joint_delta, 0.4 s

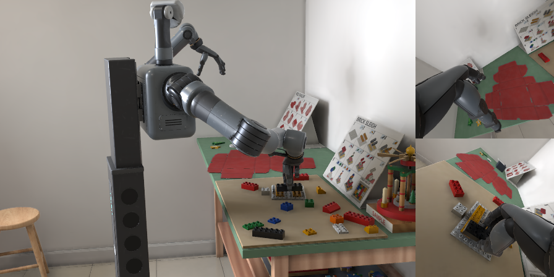R joints 31 63 -55 119 70 -45 -16, 481 -122 59, 0 0 -100, 36 93 0, 25, tips 16 24 123, 25 66 125, 6 66 124, -13 42 57. L joints -28 73 70 126 93 -96 15, 363 487 447, 0 0 -100, -100 0 0, 96, tips 17 13 122, 29 -106 123, 6 -107 125, -18 -107 121. Torso joints 680. Base. Camera -284 -1768 629, 26 94 -21, 96 -27 -3

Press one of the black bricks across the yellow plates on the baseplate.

R506494484501469512534485t507540483i498478492m500482492r500501500 L500501500499501500500500 B500500500
